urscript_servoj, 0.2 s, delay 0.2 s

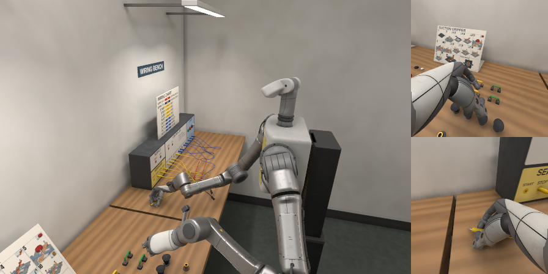R joints 25 12 -40 77 -9 -48 98, 716 -46 3, 30 52 -80, 87 -49 0, 0, tips 18 39 122, 20 61 123, 7 47 76, -11 44 67. L joints -18 52 -1 136 26 -57 84, 482 397 184, 34 -49 -80, -82 -57 0, 12, tips 17 -31 122, 18 -71 123, 7 -46 80, -11 -43 71. Torso joints 804. Base. Camera 134 1091 932, 22 -90 -37, -97 -25 2
servoj([0.4370, 0.2031, -0.6967, 1.3443, -0.1580, -0.8334, 1.7017]) # right
rq_move(255) # right
set_thumb([0.018, 0.039, 0.122]) # right
set_index([0.020, 0.061, 0.123]) # right
set_middle([0.007, 0.047, 0.076]) # right
set_ring([-0.011, 0.044, 0.067]) # right
servoj([-0.3176, 0.9104, -0.0129, 2.3821, 0.4487, -1.0035, 1.4622]) # left
rq_move(227) # left
set_thumb([0.017, -0.031, 0.122]) # left
set_index([0.018, -0.071, 0.123]) # left
set_middle([0.007, -0.046, 0.080]) # left
set_ring([-0.011, -0.043, 0.071]) # left
set_torso([0.804])
set_base([0.000, 0.000, 0.0000])

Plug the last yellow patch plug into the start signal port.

servoj([0.4407, 0.2063, -0.6834, 1.4035, -0.1446, -0.9025, 1.6904]) # right
set_thumb([0.018, 0.046, 0.119]) # right
set_index([0.020, 0.055, 0.120]) # right
set_middle([0.007, 0.047, 0.071]) # right
set_ring([-0.011, 0.045, 0.062]) # right
servoj([-0.3187, 0.9103, -0.0122, 2.3827, 0.4487, -1.0028, 1.4621]) # left
rq_move(228) # left
set_middle([0.007, -0.047, 0.080]) # left
set_ring([-0.011, -0.043, 0.070]) # left
set_base([0.000, 0.000, -0.0001])
